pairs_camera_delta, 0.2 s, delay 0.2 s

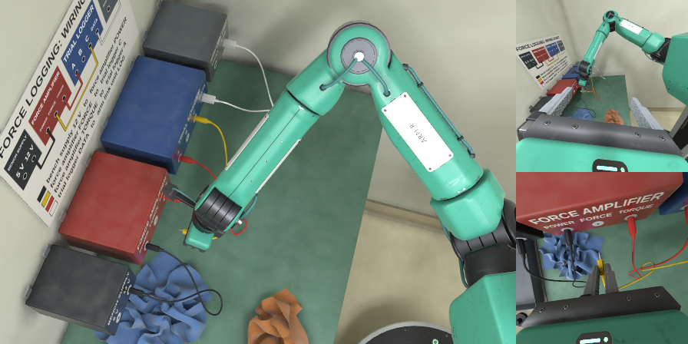R -141 130 1287, -34 32 89, 27 -87 42, 11. L 2 416 820, 9 -77 63, 93 29 23, 110. Camera 2266, 0 -43 -90

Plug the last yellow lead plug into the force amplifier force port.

R: position x=+0 y=-1 z=+3 rotation rx=+0.0 ry=+0.1 rz=+0.0 grip=-11 | L: position x=+0 y=+0 z=+0 rotation rx=+0.0 ry=+0.1 rz=+0.0
